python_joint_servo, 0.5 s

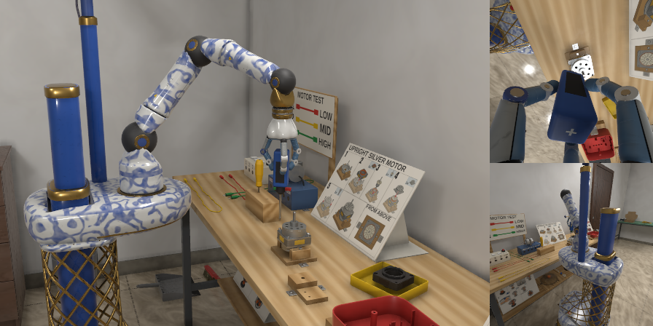R joints 1 32 -56 92 29 72 -15, 420 -303 272, 2 2 -100, 67 -75 0, 42, tips 0 -27 146, 27 15 146, -25 14 145. Torso joints 544. Base. Camera -202 -1609 656, 35 90 -25, 93 -36 0
arm.servo_j([0.021, 0.562, -0.983, 1.608, 0.514, 1.248, -0.263])
arm.gripper.move(0.042)
arm.move_thumb(0.000, -0.027, 0.146)
arm.move_index(0.027, 0.015, 0.146)
arm.move_middle(-0.025, 0.014, 0.145)
torso.move(0.544)
base.move(0.000, 0.000, 0.000)

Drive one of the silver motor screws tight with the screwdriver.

arm.servo_j([0.004, 0.571, -0.986, 1.654, 0.531, 1.193, -0.277])
arm.gripper.move(0.027)
arm.move_thumb(0.000, -0.007, 0.137)
arm.move_index(0.004, -0.002, 0.134)
arm.move_middle(-0.003, 0.002, 0.134)
